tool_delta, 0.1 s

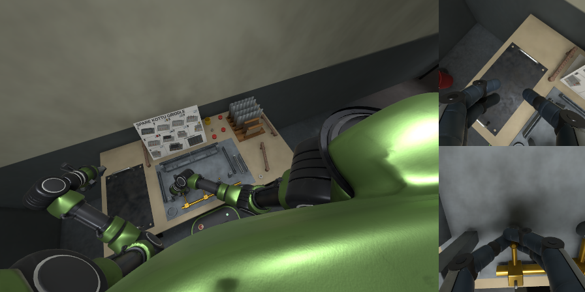R -232 956 185, 0 100 0, 90 0 43, 0, tips 0 -9 143, 12 -3 140, -12 12 146. L -554 647 186, -40 90 18, 53 6 85, 30, tips 0 24 146, 12 -23 147, -12 -23 147. Base. Camera 1003, 0 88 48, 100 0 0

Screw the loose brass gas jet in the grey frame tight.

R499502500500500500500t500498500i500502500m500502500 L500500500500500500501t500500500i500500499m500500499 B500500500
